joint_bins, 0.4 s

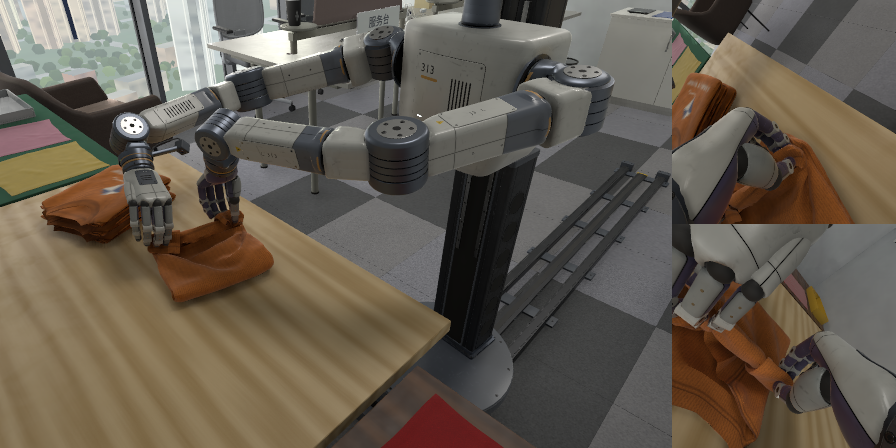R joints 68 45 -68 59 124 -67 -90, 659 -255 857, 22 23 -95, 4 97 25, 3, tips 16 41 122, 21 60 125, 4 60 125, -13 54 122, -28 57 109. L joints 82 -16 -89 50 98 -67 -39, 508 -230 858, 4 20 -98, 20 96 20, 4, tips 16 -41 122, 21 -60 125, 4 -60 125, -13 -56 122, -28 -58 109. Torso joints 627. Base. Camera 883 549 1387, -54 -64 -55, -76 65 0

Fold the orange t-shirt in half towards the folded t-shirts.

126 129 130 127 129 128 125 0 128 128 128 128 128 128 128 128 128 128 128 128 128 128 128 127 126 128 125 128 128 126 0 128 128 128 128 128 128 128 128 128 128 128 128 128 128 128 128 128 128 128
